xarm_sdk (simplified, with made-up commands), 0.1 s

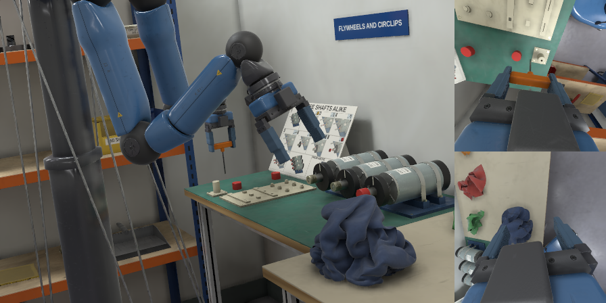R 506 -306 330, 43 -9 -90, -65 -72 -24, 94. L 157 643 173, 0 0 -100, -81 -59 -1, 75. Camera 595 -1547 562, -19 97 -18, 98 17 -11
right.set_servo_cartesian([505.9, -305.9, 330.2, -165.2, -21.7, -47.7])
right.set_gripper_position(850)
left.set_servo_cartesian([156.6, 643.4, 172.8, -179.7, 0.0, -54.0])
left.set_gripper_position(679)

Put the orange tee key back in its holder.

right.set_servo_cartesian([505.9, -306.0, 330.1, -165.2, -21.7, -47.7])
left.set_servo_cartesian([156.8, 642.9, 169.6, -179.6, 0.0, -54.0])
left.set_gripper_position(590)
